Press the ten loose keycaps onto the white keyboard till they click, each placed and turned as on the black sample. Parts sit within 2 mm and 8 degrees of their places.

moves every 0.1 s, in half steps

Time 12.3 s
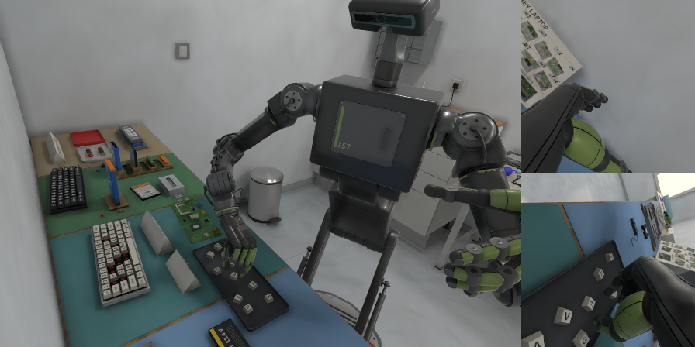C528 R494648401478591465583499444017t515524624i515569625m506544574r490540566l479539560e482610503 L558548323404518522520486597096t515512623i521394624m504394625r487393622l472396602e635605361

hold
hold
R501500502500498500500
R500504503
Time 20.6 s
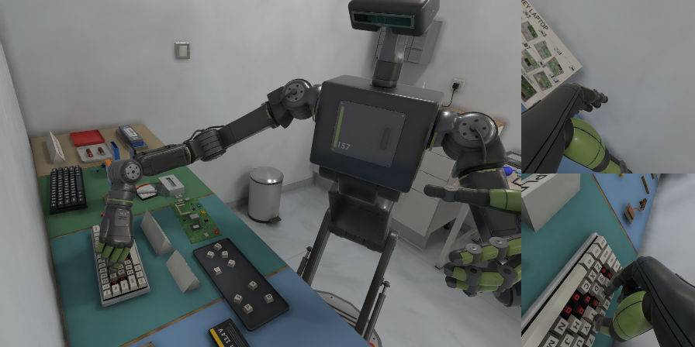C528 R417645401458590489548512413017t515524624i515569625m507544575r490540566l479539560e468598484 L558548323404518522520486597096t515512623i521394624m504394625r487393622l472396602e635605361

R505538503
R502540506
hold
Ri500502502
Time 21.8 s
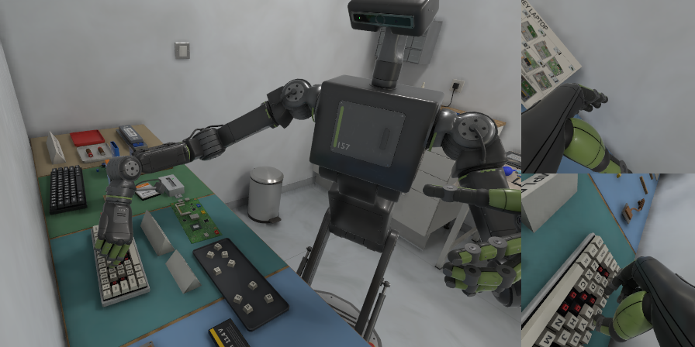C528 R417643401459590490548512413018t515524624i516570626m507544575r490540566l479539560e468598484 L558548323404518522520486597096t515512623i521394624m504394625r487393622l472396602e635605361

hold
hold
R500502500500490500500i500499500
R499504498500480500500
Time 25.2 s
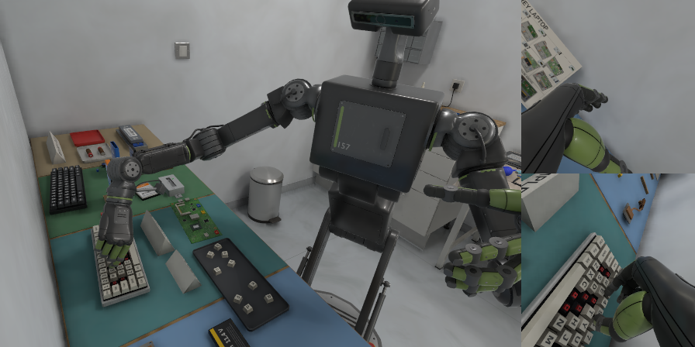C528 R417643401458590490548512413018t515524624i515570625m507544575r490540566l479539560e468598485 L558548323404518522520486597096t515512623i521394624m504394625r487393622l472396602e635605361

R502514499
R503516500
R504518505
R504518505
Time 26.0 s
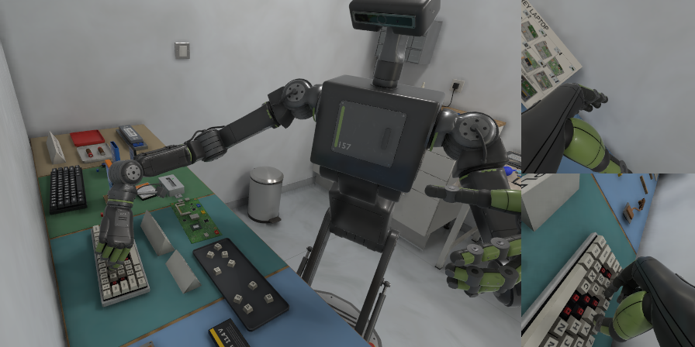C528 R417645400458590488548511413016t515524624i515567625m507544575r490540566l479539560e468599484 L558548323404517522520486597096t515512623i521394624m504394625r487393622l472396602e635606361

R504538505
Ri501505502
R503536510i500507503
Ri500508503
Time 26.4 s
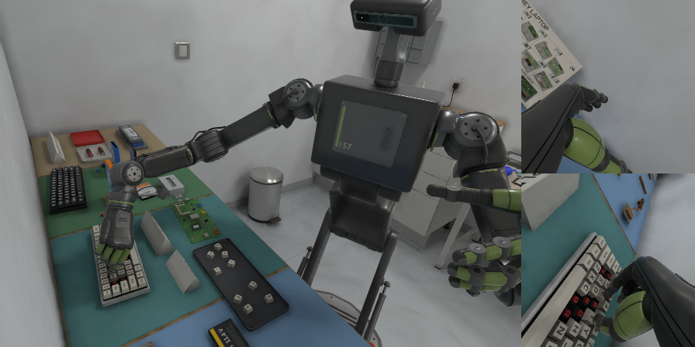C528 R417646400457589486548510413015t515524624i515564624m507544575r490540566l479539560e469600484 L559548323404517522520486597096t515512623i521394624m504394625r487393622l472396602e635605361

Ri501510503
R502532512i501511502
R500506510i501512502
R503480508509502498500i501512502
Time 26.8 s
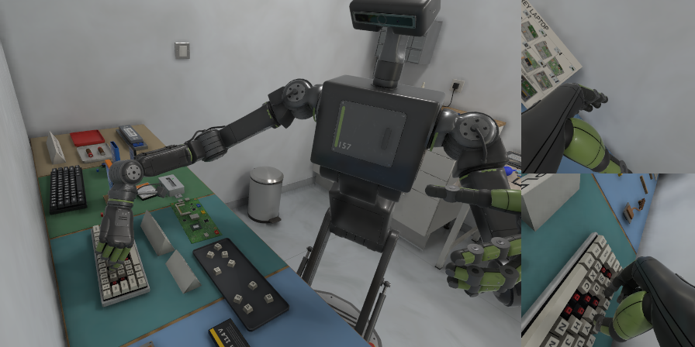C528 R417645401458590489548511413018t515524624i515571626m507544575r490540566l479539560e468599484 L558548323404518522520486597096t515512623i521394624m504394625r487393622l472396602e635606361

R527468496505512496500
R556464486500524497500i499500500
R586472480499534498500i499494499
R602478475496542498500i500493499
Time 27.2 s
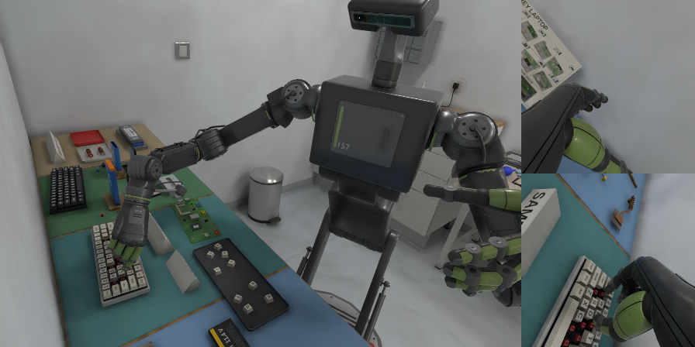C528 R430639397458591497530511405019t515524624i515573626m507544575r490540566l479539560e469600488 L558548323404518522520486597096t515512623i521394624m504394625r487393622l472396602e635605361

R615488467495550497500i500495499
R619496464496554495500
R617500463495554497500
R619502464493554498500
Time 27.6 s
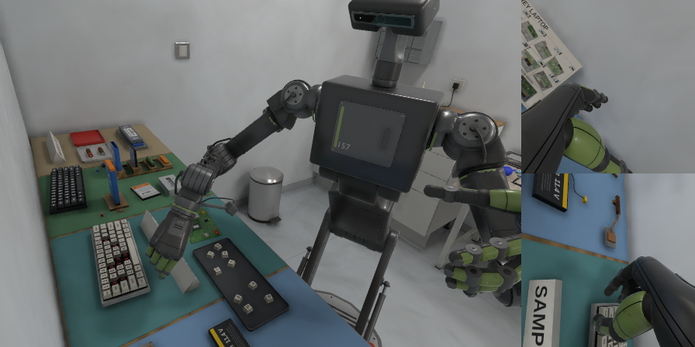C528 R456639390462592510491507401017t515524624i515570625m507544575r490540566l479539560e477610483 L558548323404518522520486597096t515512623i521394624m504394625r487393622l472396602e635605361

R617502468493554498500
R617504468494554499500
R616508466493554501500
R615512465494554502500
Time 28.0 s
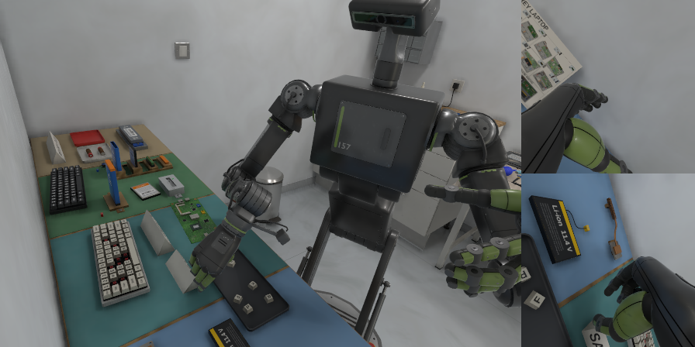C528 R483641382469593519452502412017t515524624i515570625m507544575r490540566l479539560e493622467 L558548323404518522520486597096t515512623i521394624m504394625r487393622l472396602e635605361

R606518469496550501500
R594524474496544501500
R578528479496536501500
R556526486497526502500
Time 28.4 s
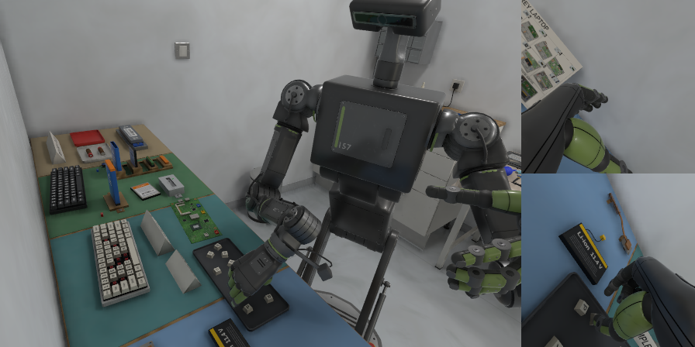C528 R502647377475593525427499431017t515524624i515570625m507544575r490540566l479539560e512626452 L558548323404517522520486597096t515512623i521394624m504394625r487393622l472396602e635605361

R527514496498514501500
R507504499
hold
hold
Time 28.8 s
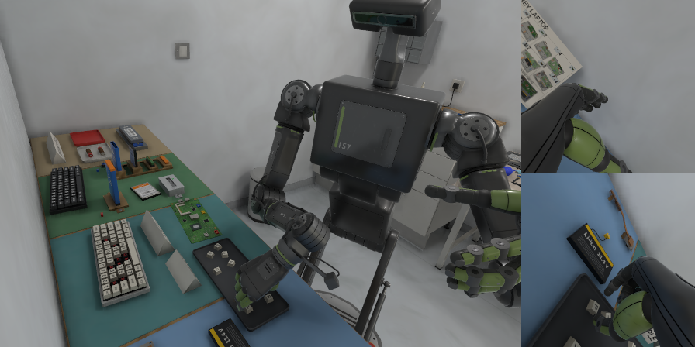C528 R505649376475593526425498434017t515524624i515570625m507544575r490540566l479539560e516626450 L558548323404518522520486597096t515512623i521394624m504394625r487393622l472396602e635605361

hold
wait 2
R497498502
hold
hold
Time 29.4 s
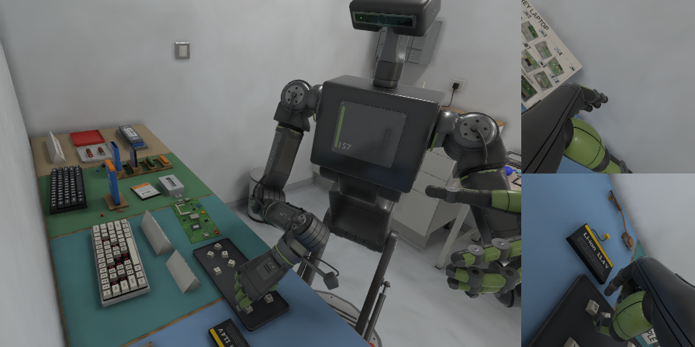C528 R504649376475593526425498434017t515524624i515570625m507544575r490540566l479539560e516626450 L558548323404517522520486597096t515512623i521394624m504394625r487393622l472396602e635605361

hold
R499510506500502500500t500504500i500495500
R501522507
R501522504500502500500t500504500i500495500
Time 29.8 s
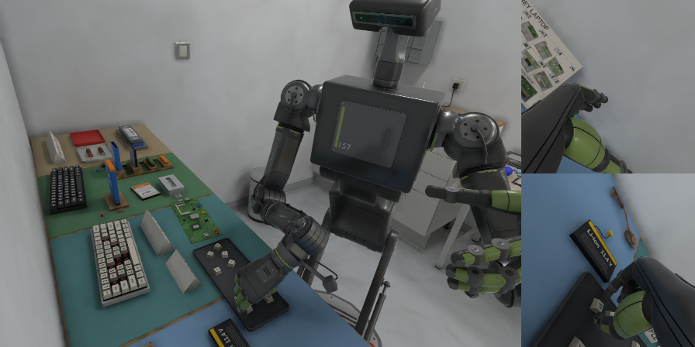C528 R504652377475593526424498435012t515528624i515565625m507544575r490540566l479539560e517627451 L558548323404517522520486597096t515512623i521394624m504394625r487393622l472396602e635605361

R500514503t499504500i500495500
R500506503t499504500i500495500
Rt500504500i501495500
Rt501504500i501494500
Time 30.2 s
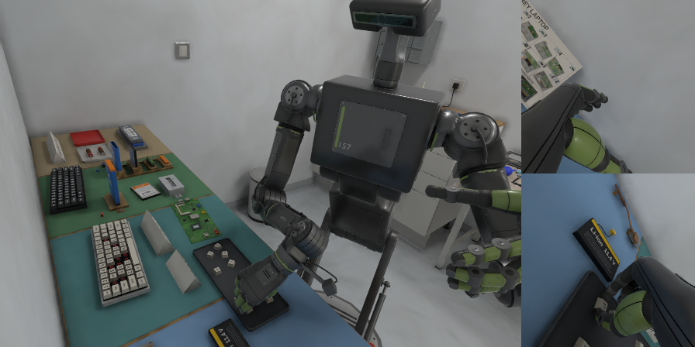C528 R505653377476593527424499435006t514531624i516560626m507544575r490540566l479539560e517627452 L558548323404517522520486597096t515512623i521394624m504394625r487393622l472396602e635605361

Rt501505500i501495500
Rt501503500
R500498503t501504499i501495498m500500499l500500499
R500488503t501507498i501492497m500500497r500500498l500500497
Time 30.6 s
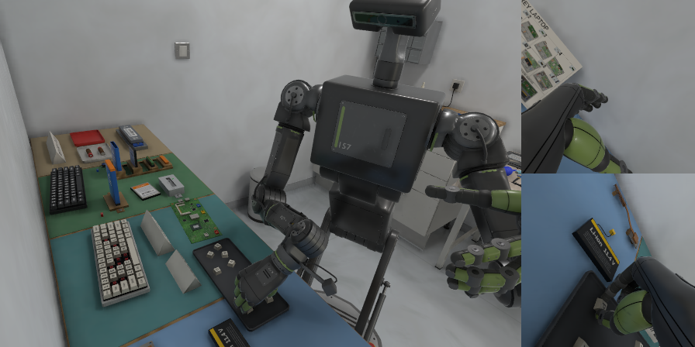C528 R504653377475593527424499435004t515532625i516558626m507544574r490540565l479539559e517627452 L558548323404517522520486597096t515512623i521394624m504394625r487393622l472396602e635605361

R497472505500498500500t501506498i501494498r500500497
R480462513500492500500t500504499i500497499m500500497l501500497
R459458522500484500500m500500497r500501498l500501498
R435454534500476500500m500500497
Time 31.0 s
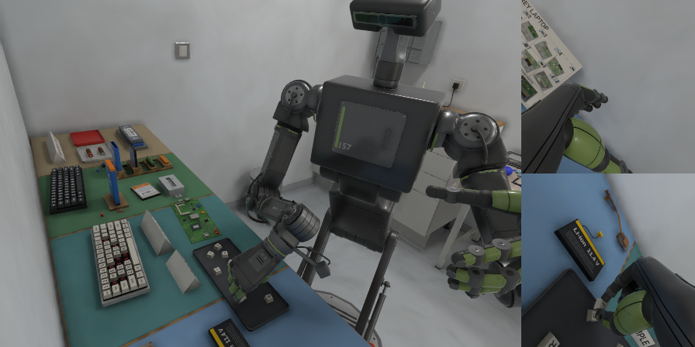C528 R498644380473593524430499429004t514533625i516558626m507544570r491540562l479540556e512627454 L558548323404517522520486597096t515512623i521394624m504394625r487393622l472396602e635605361

R417454543500468500500t501504499r499501498l500501499e422490557
R405462550500464500500e412482575
R400472554500462500500
R397482554500460500500
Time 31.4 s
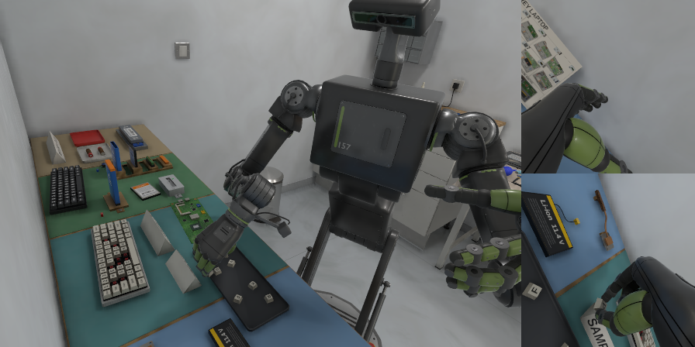C528 R477637390468593516452499412004t515533625i516558626m507544569r490541561l479540555e494623470 L558548323404517522520486597096t515512623i521394624m504394625r487393622l472396602e635605361

R394486556500458500500t500507498i501494498m500500499r500501499
R392490558500458500500i501493498m500500498l500500499
R394492556499458498500t500508498i501492498r500501498
R396494555500458497500t501508498m500500497r500501498l500501498
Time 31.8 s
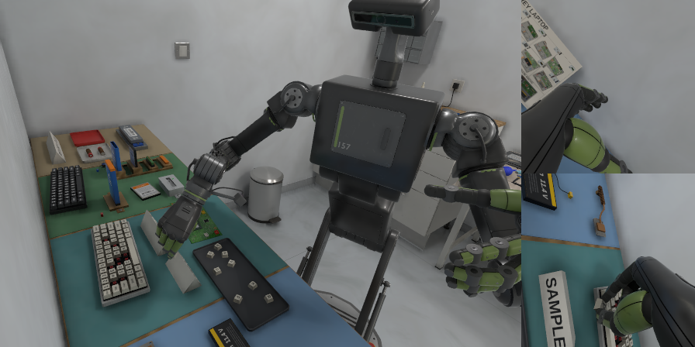C528 R453635402464593505483499401003t514533624i516557626m507544567r490541559l478540554e480611493 L558548323404518522520486597096t515512623i521394624m504394625r487393622l472396602e635606361

R393494555500458500500r500501498
R394496554500458500500
R393498555499458498500e471436541
R394504554499460498500e481460515
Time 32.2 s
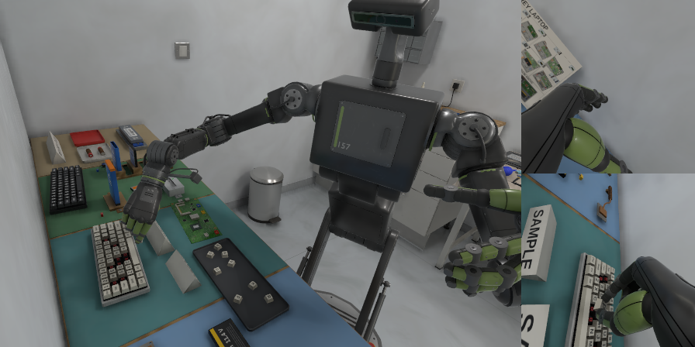C528 R428634413465594494514499401003t514533624i516557626m507544565r490542558l478541553e471595507 L558548323404518522520486597096t515512623i521394624m504394625r487393622l472396602e635606361

R394510554500460500500e486482488
R401520549498460501500
R416530542498464501500
R434534532501472502500
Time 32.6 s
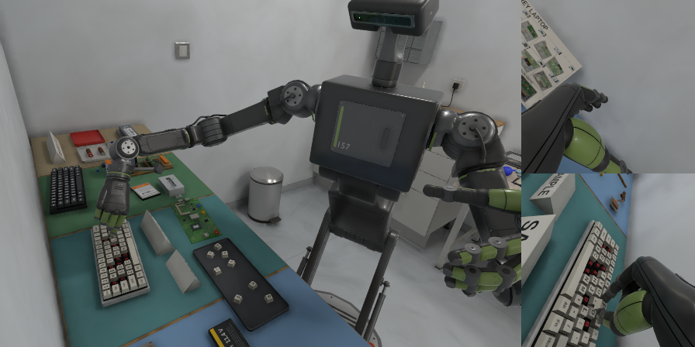C528 R408640423468593484541498409003t514533624i516557626m507544565r490542558l478541553e468593501 L557548323404518522520486597096t515512623i521394624m504394625r487393622l472396602e635605361

R453530525501480502500
R477518513501488502500
Rt501507498i501494498
Rt501506498
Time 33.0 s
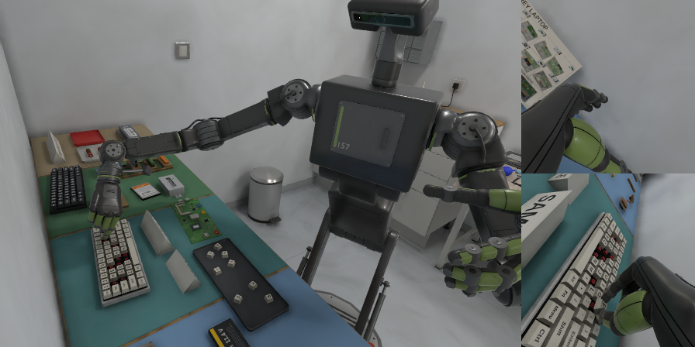C528 R403644425470594482547498412003t514533624i516557626m507544565r490542558l478541553e466593493 L558548323404518522520486597096t515512623i521394624m504394625r487393622l472396602e635605361

Rt501505499i501495499m500500501r500500501l501499501
Rm500500502
Ri501495498r500499502
R503496500l500500501
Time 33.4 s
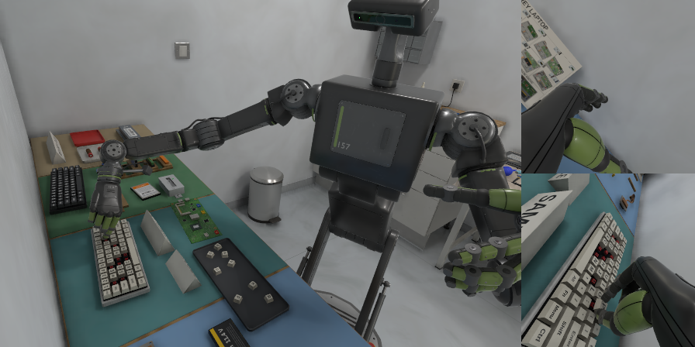C528 R403644425469594482547499412003t514533625i516557626m507544567r490542560l479540554e466593493 L558548323404518522520486597096t515512623i521394624m504394625r487393622l472396602e635605361

R504494499
hold
hold
R504498502
hold
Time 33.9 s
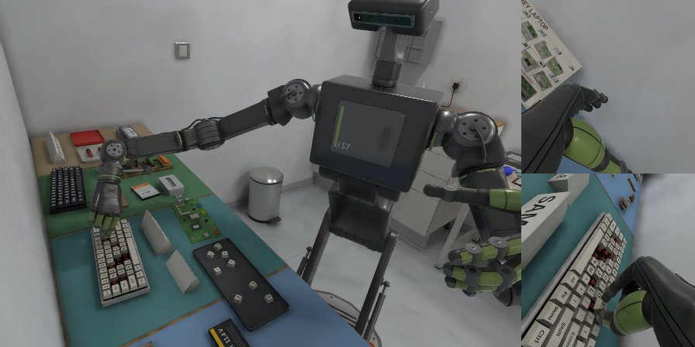C528 R404643425469593482547499412003t514533625i516557625m507544567r490541560l478540554e466593493 L558548323404518522520486597096t515512623i521394624m504394625r487393622l472396602e635605361

R503500500500504500500
R502502499500510500500
R503504498502512499500
R504504499
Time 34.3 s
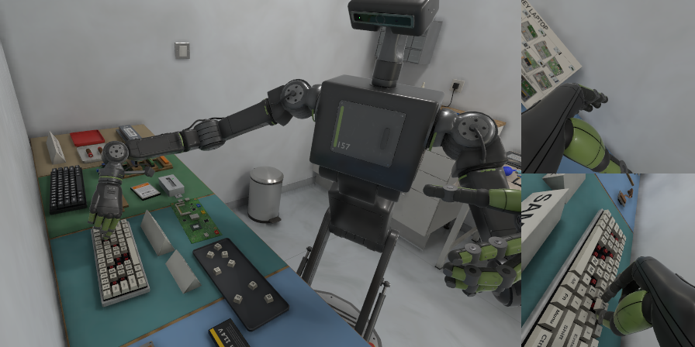C528 R403644425469594485542499409003t514533625i516557625m507544567r490541560l478540554e467594494 L558548323404518522520486597096t515512623i521394624m504394625r487393622l472396602e635605361

hold
hold
hold
R501498502t501503499i500498499
Rt501500500i500499500
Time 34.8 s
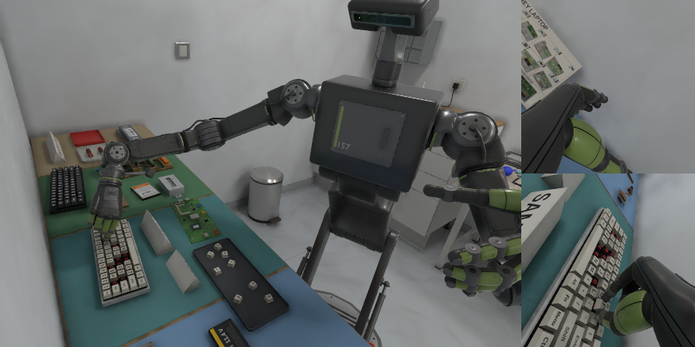C528 R403645425469594485541499409004t514533625i516558625m507544567r490541560l478540554e467594494 L558548323404518522520486597096t515512623i521394624m504394625r487393622l472396602e635605361

Rt500498500i500502500
Rt500496500i500504500
R503492500t500490500i500511500m500500502r500500502l500500501
R504488502t500493500i499510500m500499503l500500502
